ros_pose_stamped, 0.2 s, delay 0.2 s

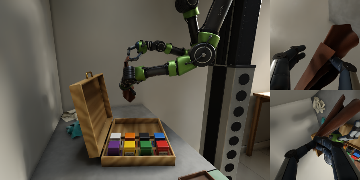R 488 -120 402, 75 30 -59, -64 11 -76, 0, tips 0 -5 142, 12 5 145, -12 6 145. L 465 -118 223, -37 -91 -21, 78 -18 -60, 49, tips 0 33 145, 12 -33 146, -12 -33 146. Base. Camera 530 827 399, -8 -97 -22, -100 9 0
right_pose: {position: {x: 0.4877, y: -0.1203, z: 0.4016}, orientation: {x: -0.640, y: 0.620, z: -0.184, w: 0.415}}
right_gripper: {position: 0.0000}
right_thumb: {thumb_x: 0.0000, thumb_y: -0.0050, thumb_z: 0.1423}
right_index: {index_x: 0.0115, index_y: 0.0051, index_z: 0.1448}
right_middle: {middle_x: -0.0115, middle_y: 0.0063, middle_z: 0.1451}
left_pose: {position: {x: 0.4646, y: -0.1184, z: 0.2233}, orientation: {x: 0.469, y: 0.619, z: -0.609, w: 0.162}}
left_gripper: {position: 0.0491}
left_thumb: {thumb_x: 0.0000, thumb_y: 0.0328, thumb_z: 0.1452}
left_index: {index_x: 0.0115, index_y: -0.0334, index_z: 0.1464}
left_middle: {middle_x: -0.0115, middle_y: -0.0334, middle_z: 0.1465}
base: {forward: 0.0000, left: 0.0000, turn_left: 0.000}

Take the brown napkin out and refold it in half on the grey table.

right_pose: {position: {x: 0.4876, y: -0.1201, z: 0.4017}, orientation: {x: -0.640, y: 0.620, z: -0.184, w: 0.414}}
right_thumb: {thumb_x: 0.0000, thumb_y: 0.0039, thumb_z: 0.1380}
right_index: {index_x: 0.0115, index_y: -0.0026, index_z: 0.1414}
right_middle: {middle_x: -0.0115, middle_y: -0.0017, middle_z: 0.1418}
left_pose: {position: {x: 0.4684, y: -0.1158, z: 0.2196}, orientation: {x: 0.469, y: 0.619, z: -0.609, w: 0.162}}
left_gripper: {position: 0.0386}
left_thumb: {thumb_x: 0.0000, thumb_y: 0.0264, thumb_z: 0.1452}
left_index: {index_x: 0.0115, index_y: -0.0276, index_z: 0.1459}
left_middle: {middle_x: -0.0115, middle_y: -0.0276, middle_z: 0.1460}
